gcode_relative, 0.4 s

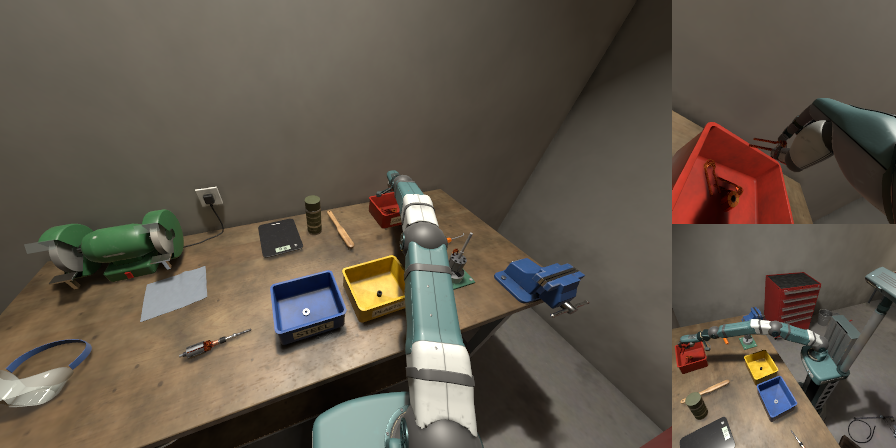R 914 -186 1061, 46 -21 -86, 87 -6 48, 2, tips 15 37 123, 15 64 125, 7 45 62. Base. Camera 26 164 1597, 77 -8 -64, -10 -99 0

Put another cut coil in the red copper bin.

G91 G1 X0.0 Y0.1 Z-17.0 A0.0 B0.0 C0.0 S0.0
